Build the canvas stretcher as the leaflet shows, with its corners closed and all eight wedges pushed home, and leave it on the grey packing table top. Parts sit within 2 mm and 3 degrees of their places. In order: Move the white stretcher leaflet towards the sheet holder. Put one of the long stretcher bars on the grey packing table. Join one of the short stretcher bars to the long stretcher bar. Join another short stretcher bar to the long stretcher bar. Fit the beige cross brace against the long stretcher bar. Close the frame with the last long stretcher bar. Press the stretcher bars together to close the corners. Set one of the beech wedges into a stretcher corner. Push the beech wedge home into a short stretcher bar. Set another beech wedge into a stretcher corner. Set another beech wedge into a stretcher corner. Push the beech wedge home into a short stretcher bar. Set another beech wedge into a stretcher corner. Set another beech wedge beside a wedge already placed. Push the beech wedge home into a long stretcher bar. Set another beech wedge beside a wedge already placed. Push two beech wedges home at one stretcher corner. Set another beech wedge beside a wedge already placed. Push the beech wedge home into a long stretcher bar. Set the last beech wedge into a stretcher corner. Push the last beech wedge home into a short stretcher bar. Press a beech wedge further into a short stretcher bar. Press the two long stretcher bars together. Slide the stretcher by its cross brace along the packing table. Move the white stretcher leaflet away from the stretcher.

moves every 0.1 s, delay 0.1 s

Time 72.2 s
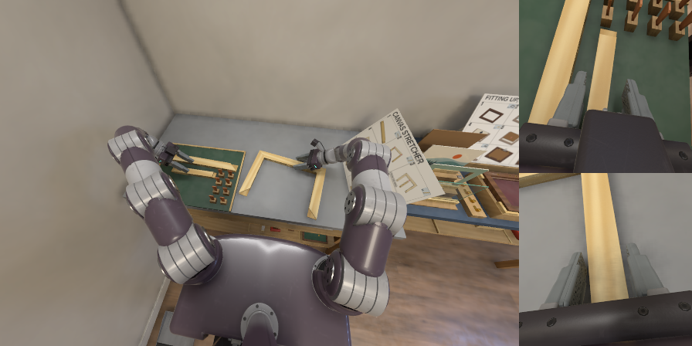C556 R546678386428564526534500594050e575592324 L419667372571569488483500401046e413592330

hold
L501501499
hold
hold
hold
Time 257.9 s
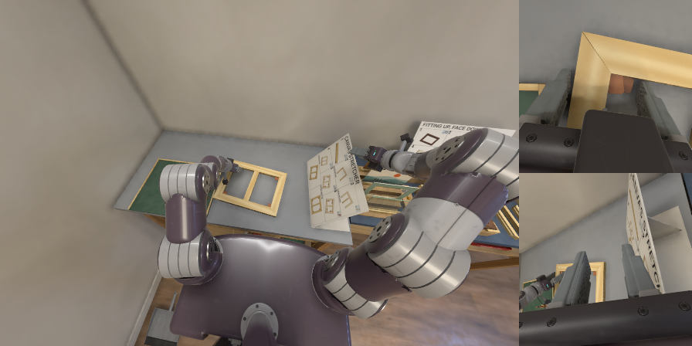C556 R599635367471561573586550492040e583550287 L462717407515585551596500472081e455619327

L499499499500500500489
hold
hold
hold
hold
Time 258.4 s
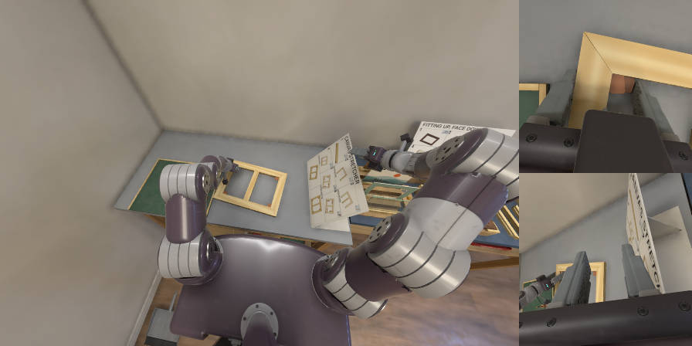C556 R599635367471561573586550492040e583550287 L462717407515585551596500472070e455619327

hold
L500499499500500500486
L499499499
hold
L497500500
hold
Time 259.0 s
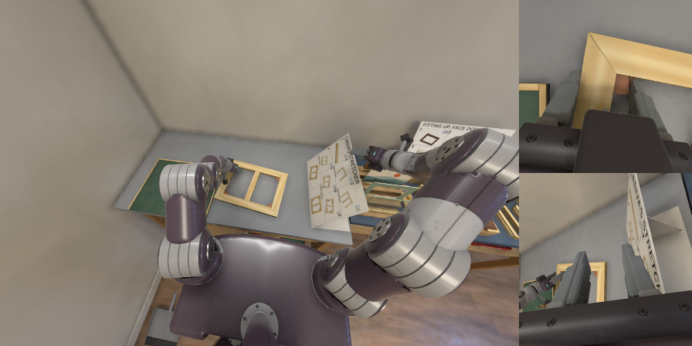C556 R599635367471561574586550492040e583550287 L462716407515585551596500471060e455619328

hold
L498500499500500500506
hold
hold
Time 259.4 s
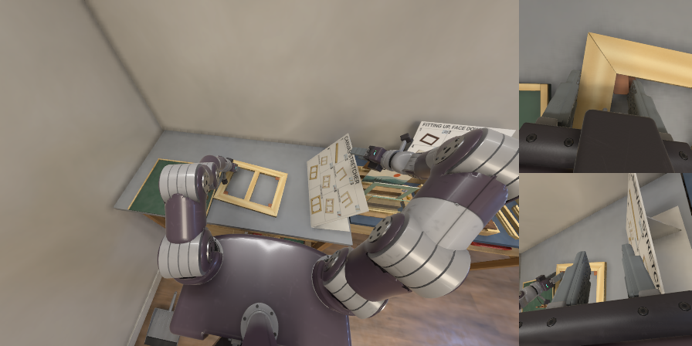C556 R599635367471561574586550492040e583550287 L461716407515585551596500471060e455619328

hold
hold
L498500499500499500514
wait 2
L500499500
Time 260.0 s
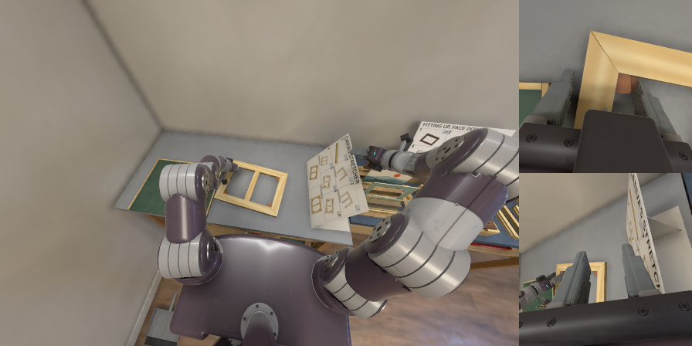C556 R599635367471561573586550492040e583550287 L461717407515585551596500472074e455619327

L500497500
L500493500
L500488499
L500484498
L499486498
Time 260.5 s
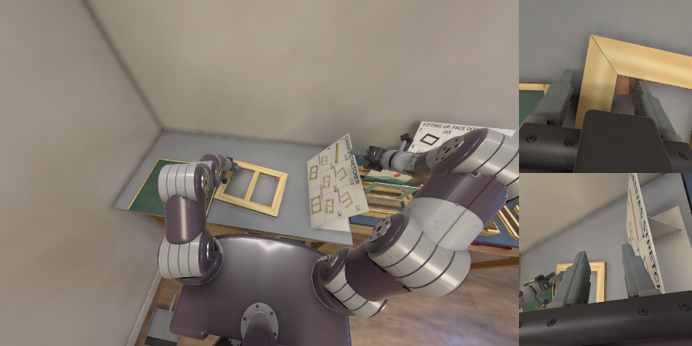C556 R599635367471561573586550492040e583550287 L461713407515585551596500472074e455615327

L499492499
hold
hold
L501501500503500499505
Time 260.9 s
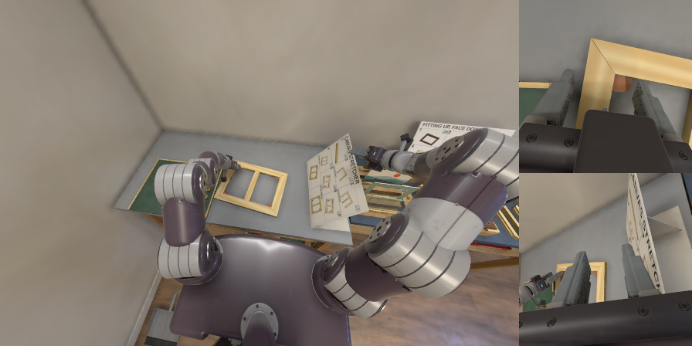C556 R599635367471561573586550492040e583550287 L461710407515585551596500472074e455614327

L502500500507500498500e500514487
Re500500500 L503500500510501497500e500518482
L503500500511501497500
L503503500511500497500
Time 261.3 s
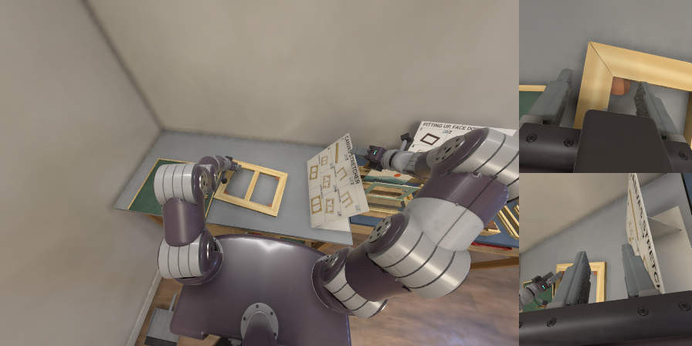C556 R599634367471561574586550492040e583550287 L462710408518578559596500471079e455620320

L503506501510500497500
L501508502506500498500e499507504
L500508502
L500507501
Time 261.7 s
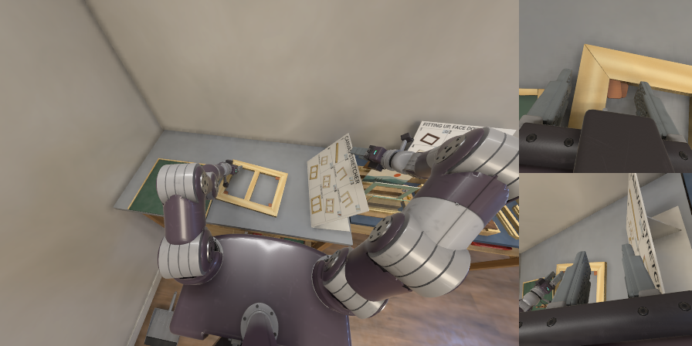C556 R599634367471561573586550492040e583550287 L463713409520571568596500472079e454623321

L500505500
hold
hold
hold
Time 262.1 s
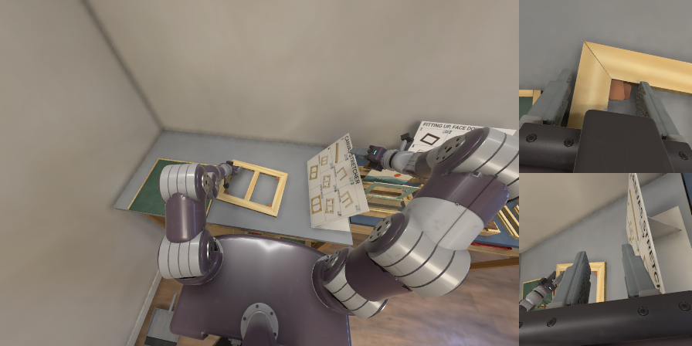C556 R599634367471561574586550492040e583550287 L463715409520571568596500471079e455625321

L500499499500500500489
hold
hold
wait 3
L500499499500500500488
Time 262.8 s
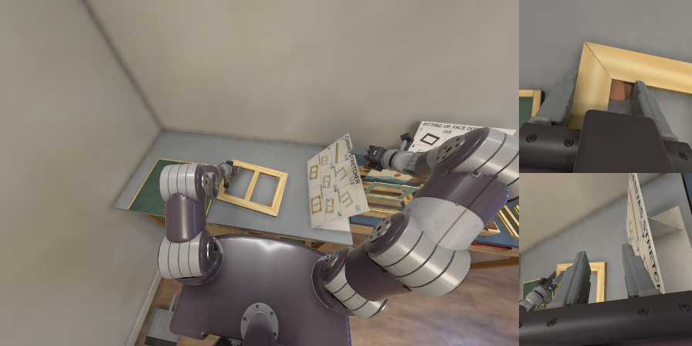C556 R599634367471561573586550492040e583550287 L463715409520571568596500471068e455625321

Le500497505
L499499500
hold
hold
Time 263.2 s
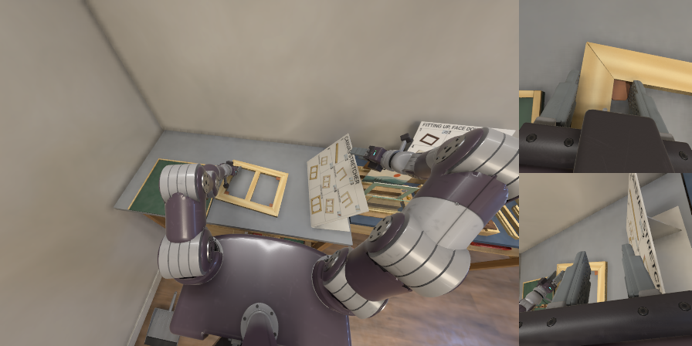C556 R599635367471561574586550492040e583550288 L463716409520571568596500471062e454624323

hold
L499499500501499500504
hold
hold
hold
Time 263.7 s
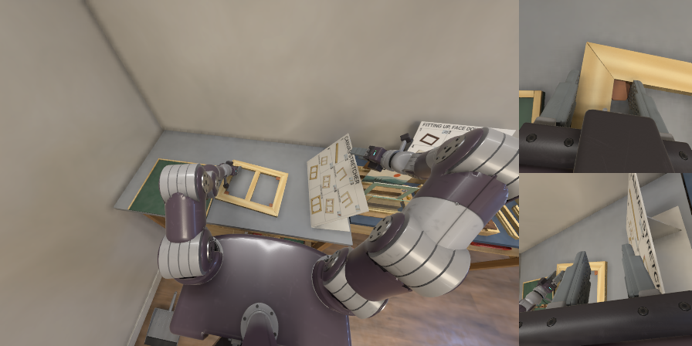C556 R599635367471561574586550492040e583550287 L463716409521570568596500471062e454625322

hold
L499499499500500501512
hold
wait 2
L500497499
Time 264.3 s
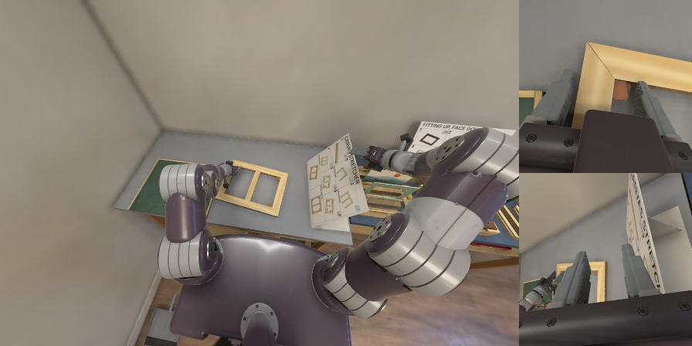C556 R599635367471561573586550492040e583550287 L463716409520571568596500471074e454625322

L500494499e500492504
Re498502500 L499489499e500486506
L499483500
L500478498
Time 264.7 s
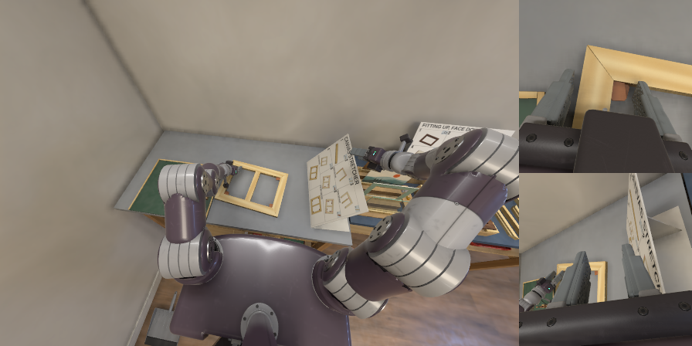C556 R599635367471561573586550492040e583551287 L463713409520570568596501471074e454619323

L500473499
L498471497499496496460
L495467493498490491460
L492472487496484485475
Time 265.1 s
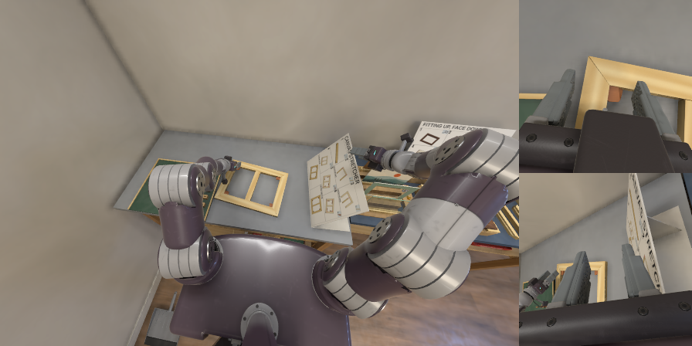C556 R599635367471561573586550492040e583550287 L462701409520570569597497476042e454607321

Re500501501 L489485483495478478500e494476498
Re500502500 L487496480494473475500e492484500
Re500502500 L486500480494472474500e492487500
Re500502500 L486500480495473474500e491488501
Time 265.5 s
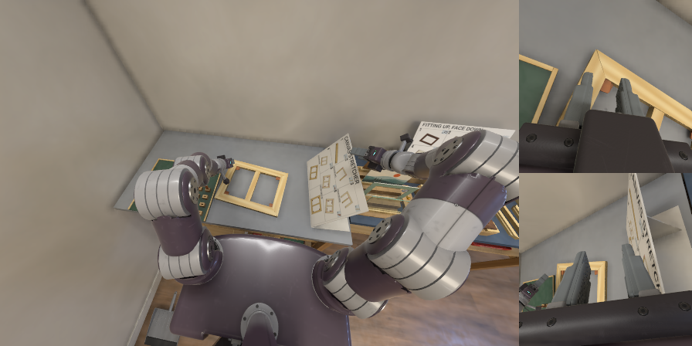C556 R599635367471561573586550492040e583551287 L457696402518569570593465511032e451600319

L486499480495473474500
L486499480495473473500
L486499480495473473500
L486499480495474474500
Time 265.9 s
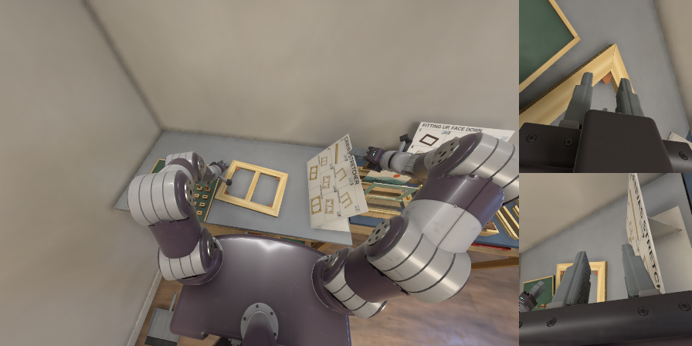C556 R599636367471561573586550492040e583552287 L451696393517567572559435547032e447596318

L486499480495474474500
L486499480495473473500
L487500480496474473500
L487500480496474473500
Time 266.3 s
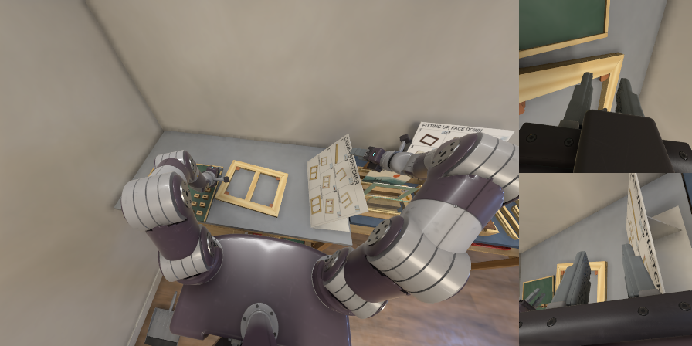C556 R599636367471561573586550492040e583552287 L445696385515566573507425566032e443594317

L486499481496474473500
L486499481496474472500
L486499480496474472500
L486499480497474472500
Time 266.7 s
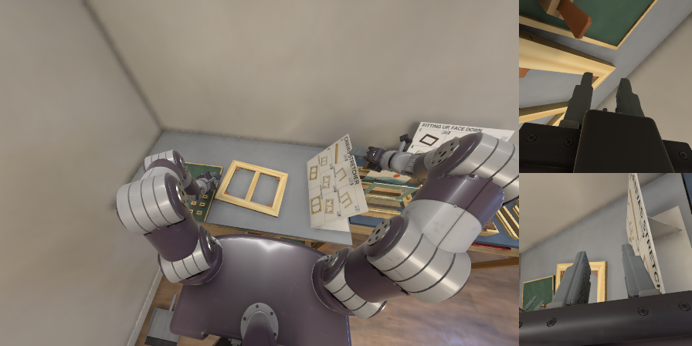C556 R599636367471561573586550492040e583552287 L439696376514564575451438562032e437592315

L486499481497475473500
L486499481497475472500
L486499481497475472500
L487502482497477474500e488503490
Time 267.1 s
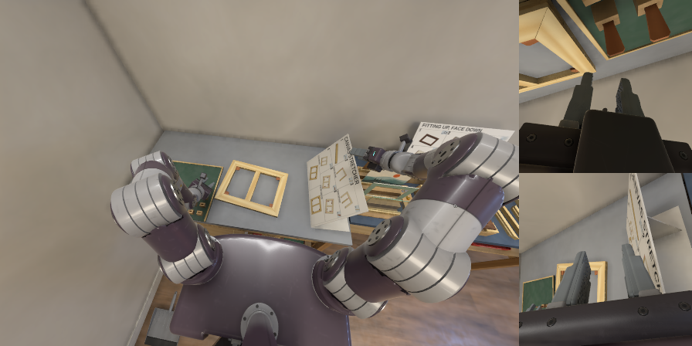C556 R599636368471561573586550492040e583552287 L433696368512562577412471537032e430592312

L489505485498481478500e491507489
Re501499500 L493510489499486485500e494512493
L497516494499493493500
L499515497
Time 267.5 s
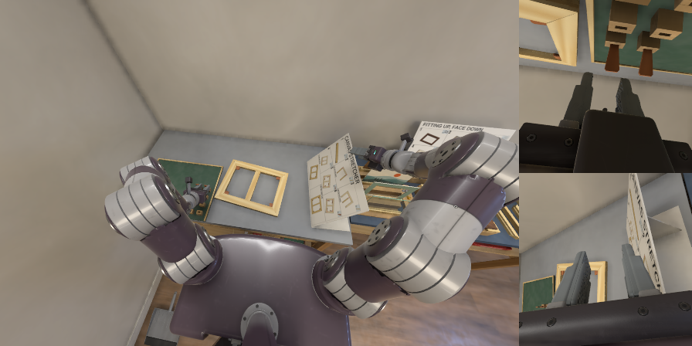C556 R599635368471561574586550492040e583551287 L429699363510561578401499514032e427596310

L499507499500500500500
L500501499
hold
hold
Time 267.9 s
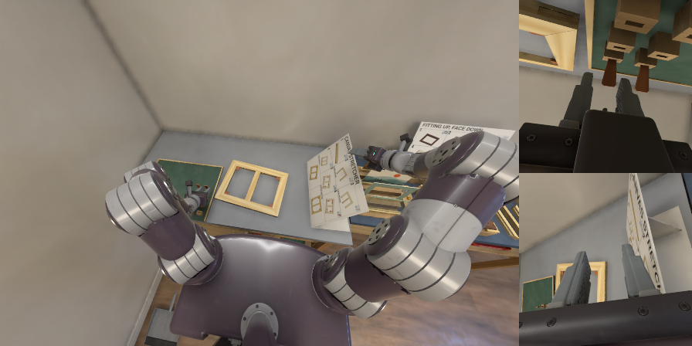C556 R599635367471561573586550492040e583551287 L429702362511561578401500514032e427598310

hold
hold
L500499500
hold
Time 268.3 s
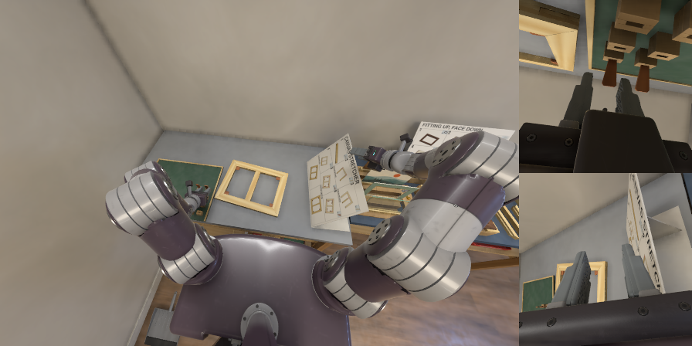C556 R599635368471561573586550492040e583551287 L429702362510561578401499514032e427598310

hold
hold
L497501501
L495504504
L496507507
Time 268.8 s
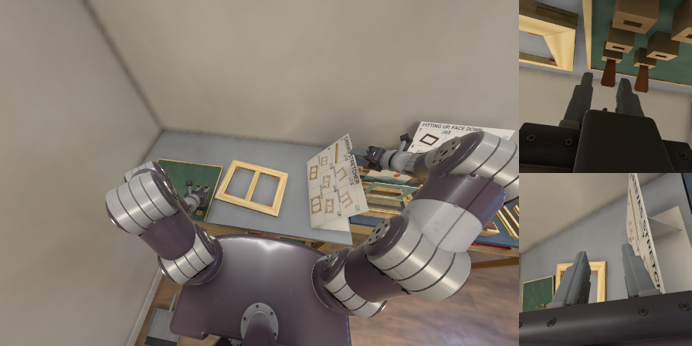C556 R599635368471561573586550492040e583551287 L427703364510561578401499514032e426599311

L499508508
L501506507
L501504505
L500502502
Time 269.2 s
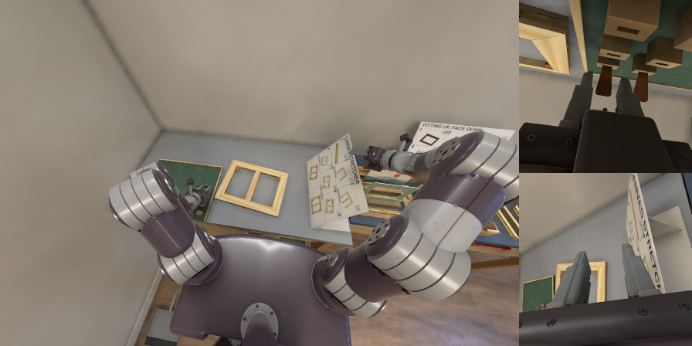C556 R599635367471561573586550492040e583551287 L428706367511561578401500514032e427602312

hold
hold
L500499499500501500469
hold
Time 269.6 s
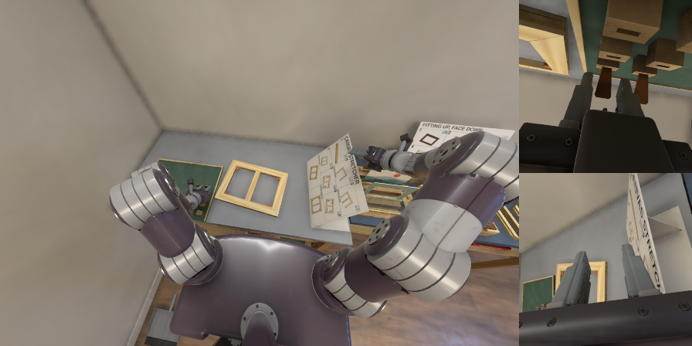C556 R599635368471561574586550492040e583551287 L427706367511561578401499514019e427603313

hold
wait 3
L500494499
L500487499
L500481499
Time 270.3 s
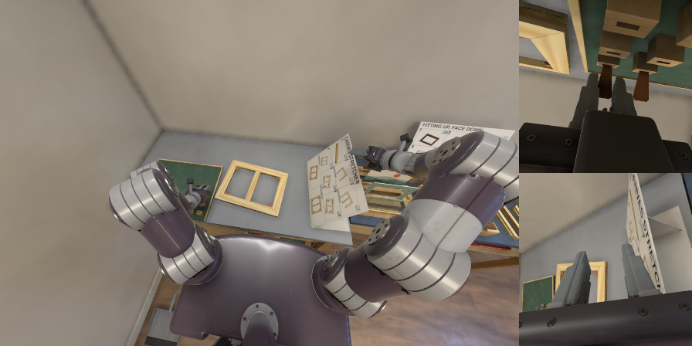C556 R599635367471561573586550492040e583551287 L427704367511561578401499514019e427600312

L501477499
L501472499
L503468500501502502500
L514474501501512510500
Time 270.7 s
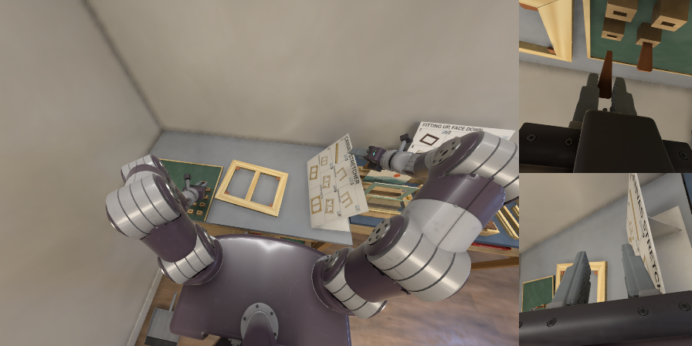C556 R599635368471561573586550492040e583551287 L428692367511561578401498515019e429589310

L525483503501522519500
L531492504503527524500
L533497503503528525500
L532499503504529525500e518497505
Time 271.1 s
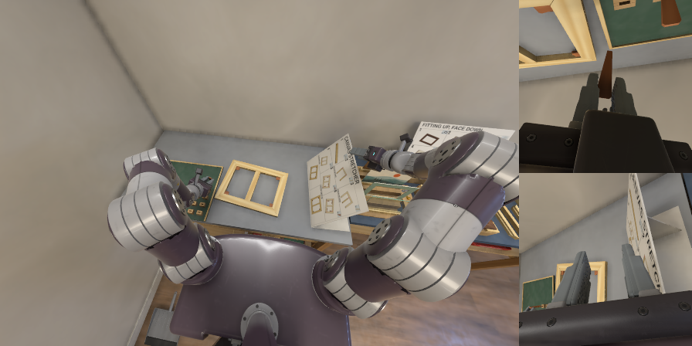C556 R599635368471561573586550492040e583551287 L440688369517564575419466548019e438584309

L532500503504529524500e516498506
L532500502505529524500e516499506
Re500501500 L532499503506529523500e516497508
L532500503506529523500
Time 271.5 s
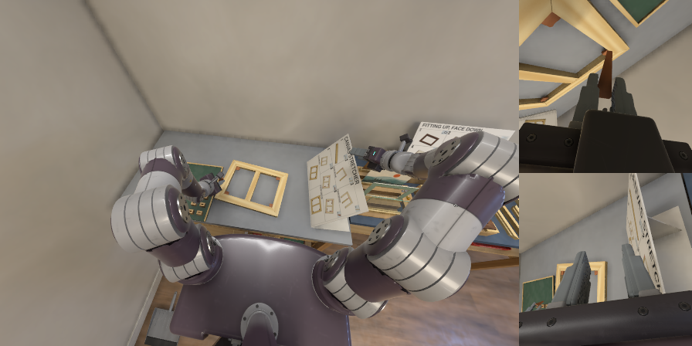C556 R599636368471561574586550492040e583552287 L455688371524567570463439570019e445583312

L531500502506530523500
Re500501500 L531499502506530522500e516497506
L531499503507530522500e516498507
L531500503508530522500
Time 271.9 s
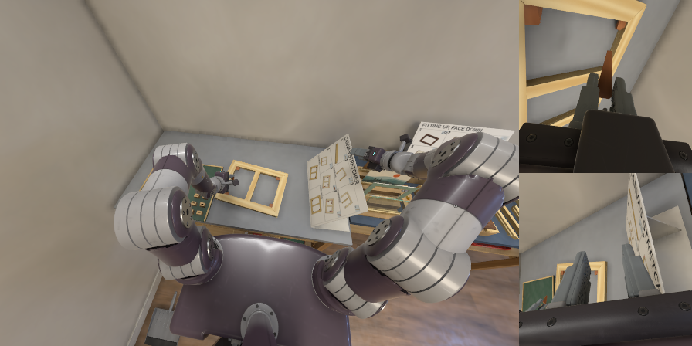C556 R599635368471561574586550492040e582552287 L469688372530570565519429568019e453582314

L531500503508530521500
L531499502509530520500
L531499502509531520500e516500503
L530499503509531520500e516500505
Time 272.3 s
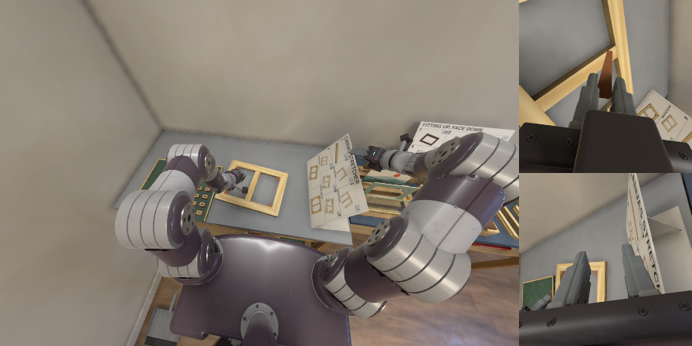C556 R599635368471561574586550492040e582552287 L483689374535572559567436539019e460583314

L530500503509531520500e515501504
L530500502510531519500e515501502
Re502498501 L530498503511531518500e514503499
L530499502511532518500e514504501
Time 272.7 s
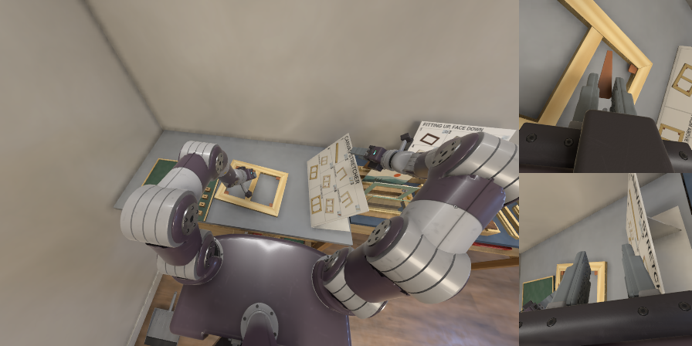C556 R599635367471561573586550492040e582551287 L496688375539575553591458493019e467583314

L530500502511532517500e514503503
Re500501500 L530500503511531517500e514506502
Re500499501 L529502503511531516500e514509500
L525516502510527514500
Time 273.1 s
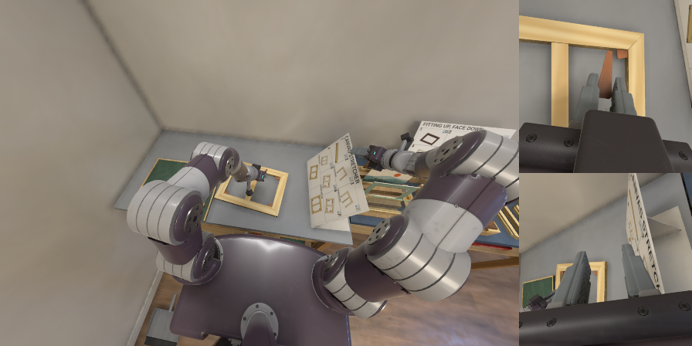C556 R599634367471561573586550492040e582550287 L510689377542578546583487445019e473585315

L520532501508522511500
L511539500505513506500
L502539499
L498532498
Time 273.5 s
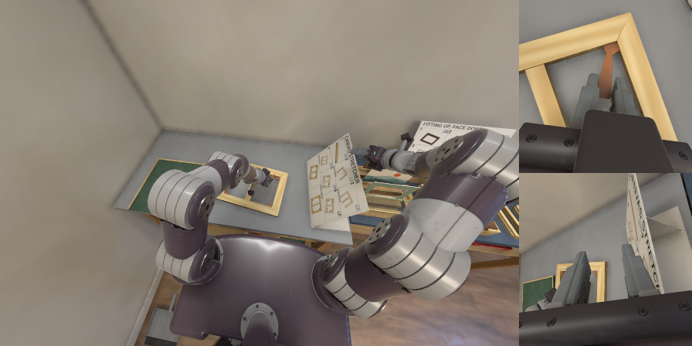C556 R599634367471561573586550492040e582550287 L516704378543579543570501428019e477600317

L497523498
L497512498
hold
hold
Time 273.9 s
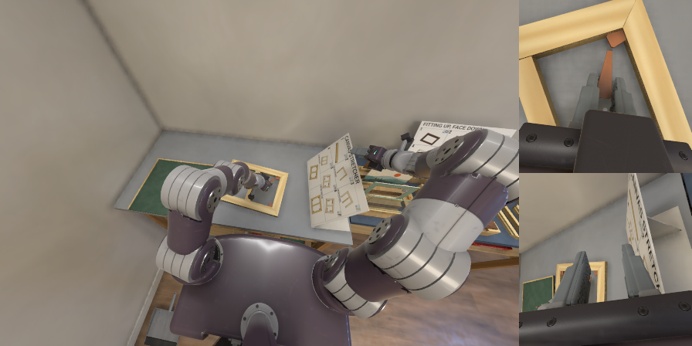C556 R599634367471561574586550492040e582550287 L516711377543579543570501429019e477606317

hold
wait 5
L500502499
L501504499
L502506498
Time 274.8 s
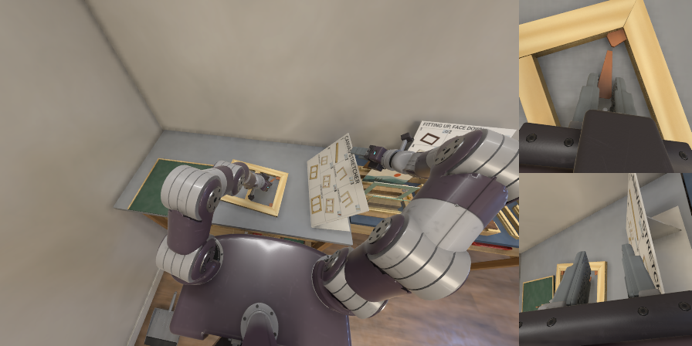C556 R599634367471561574586550492040e582550287 L516712377543579543570501429019e477607318

L502507498
L502507498e503505505
L502506499e503503506
Re500500500 L501504499e502505502
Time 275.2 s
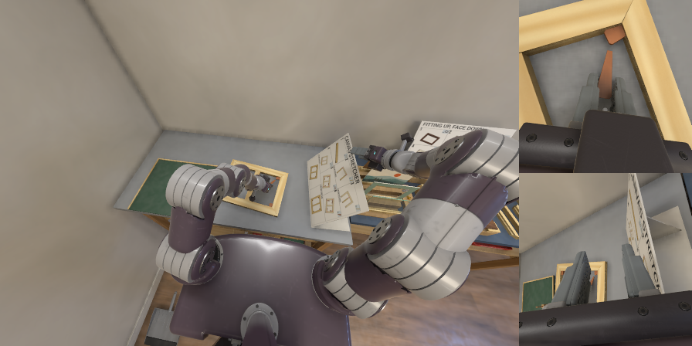C556 R599634367471561574586550492040e582551287 L517715377543579543570501429019e478610319

L501503499499500499500e500503500
L501500500
L502499502500500500500
L504499504
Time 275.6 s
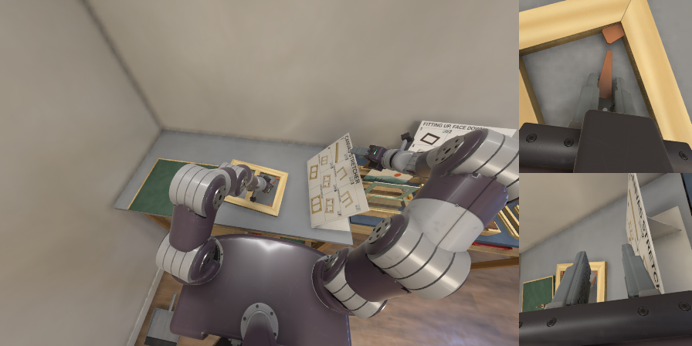C556 R599634367471561574586550492040e582550287 L518716377544579543570499429019e479611319

L505499506
L506499507
L506499506
L505499505
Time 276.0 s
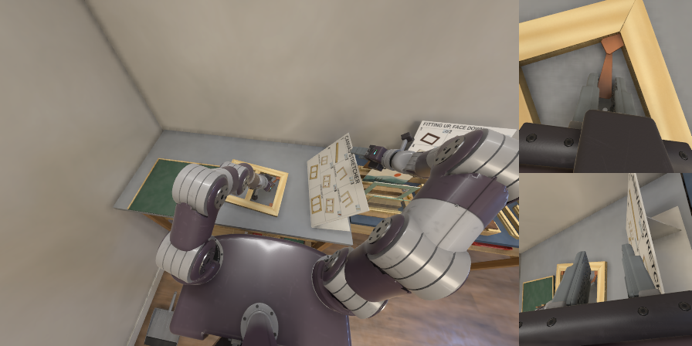C556 R599634367471561574586550492040e582550287 L521716380544579543570500429019e481612321

L504498504
L503498503
L502498502
L501499502
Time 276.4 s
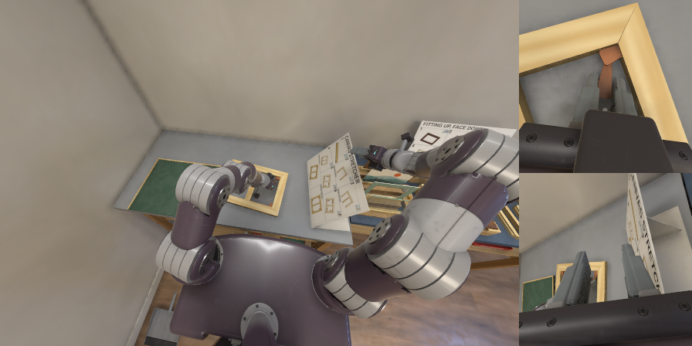C556 R599634367471561574586550492040e582550287 L523716382544579543570500429019e482612322

L500498502
L501498503
L501499503
L502500503
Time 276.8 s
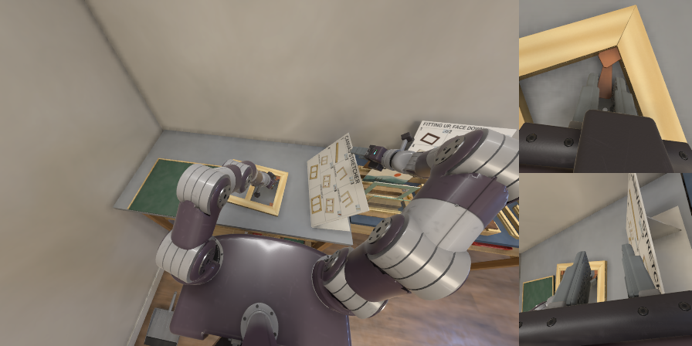C556 R599634367471561574586550492040e582550287 L524716383544579543570500429019e482612323

L502499504
L501499503
L500499502
hold
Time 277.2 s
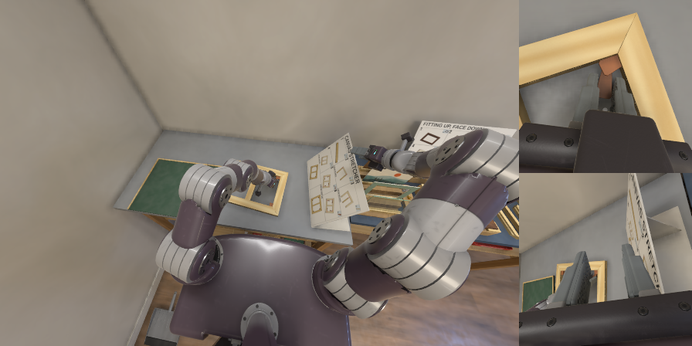C556 R599634367471561573586550492040e582550287 L525716385544579543570500429019e483613324

hold
hold
L499499499500499500510
L499499499500499500503
L499497499
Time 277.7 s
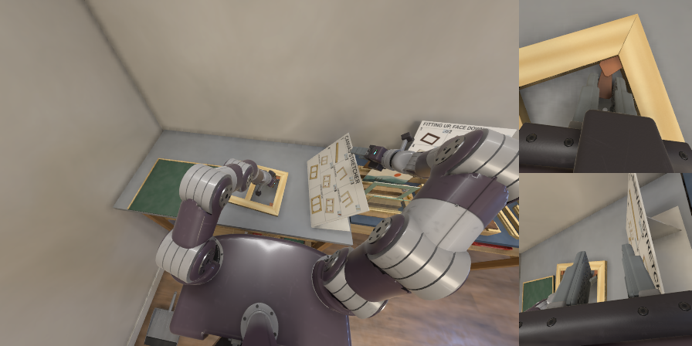C556 R599634367471561573586550492040e582550287 L525716385543579543571500429029e483613324

L499494499
L498491498
L497488496
L497489497502506502500
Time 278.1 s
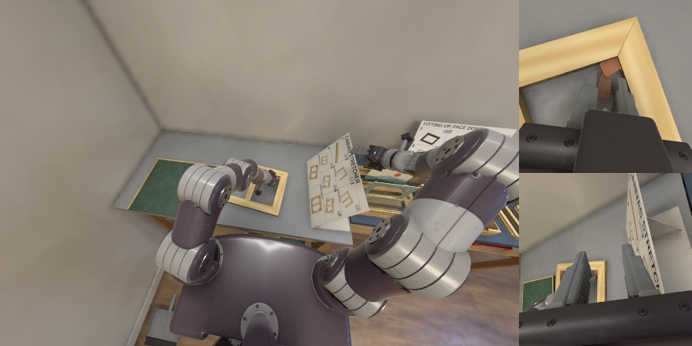C556 R599634367471561573586550492040e582550287 L524713385543579543571500429022e482609323

L499494499506515506500
L500498500509524510500
L500499500510530512500
L500499500511533514520
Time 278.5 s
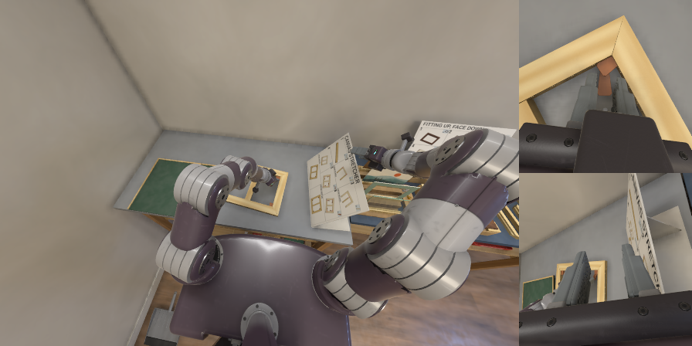C556 R599634367471561574586550492040e582550287 L524711385545580539549514414022e482608325

L499500500512534514500
L499499501513534514500e498503504
Re499501499 L499499500512534514500e499505500
L499499500512533514500
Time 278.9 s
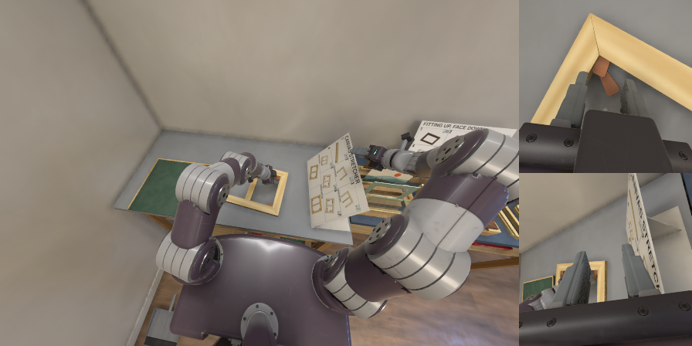C556 R599633367471561574586550492040e582550286 L524710385545583531496537407042e481608327

Re501499501 L499500501512533514500e501505500
L499500501512533513500
Re501499501 L498500500511531513500e501505499
L498499500510526511500
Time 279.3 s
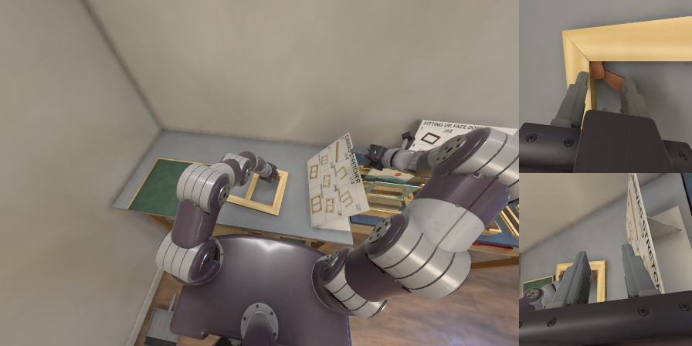C556 R599633367471561573586550492040e582549287 L524711386541588525445546430042e482610327

L498499500508521509500
L499499500505514506500
hold
hold
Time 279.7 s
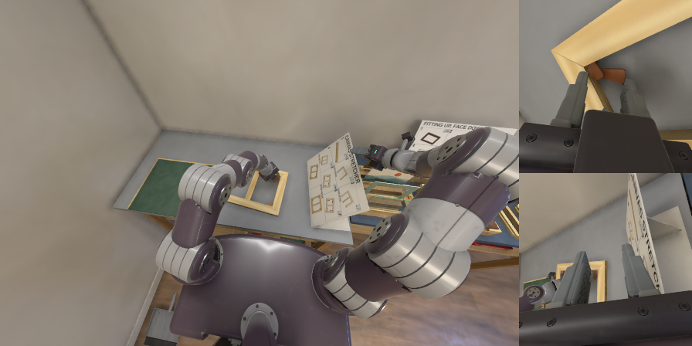C556 R599633367471561574586550492040e582549287 L524711386537590523424544452042e483610327

L499502498
L500504497
Re500500501 L500506497e500510497
Re500499501 L501507497501501500500e500511496
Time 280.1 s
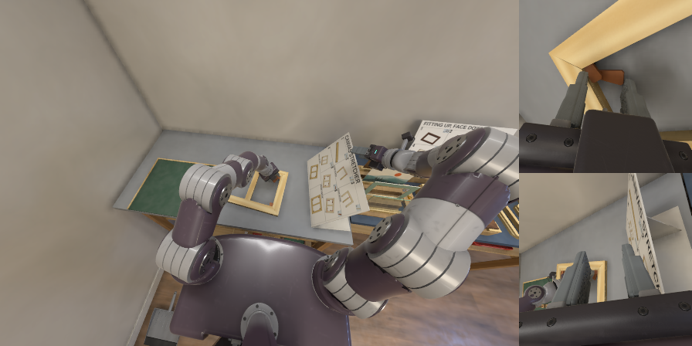C556 R599633367471561574586550492040e582549287 L524712385537590523424544452042e483612326

L502505498e501508499
Re500500501 L502502500500500500500e501507499
L503500500
L504500501
